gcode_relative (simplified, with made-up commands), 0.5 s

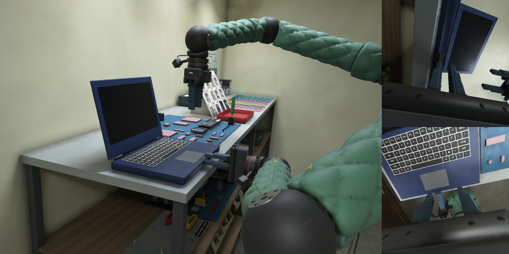R 727 109 192, 0 0 -100, 0 -100 0, 50. L 651 154 31, 100 0 0, 0 0 100, 14. Base. Camera 392 999 343, 35 -91 -23, -93 -37 6

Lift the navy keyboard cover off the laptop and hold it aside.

T2 G91 G1 X4.1 Y-0.5 Z0.3
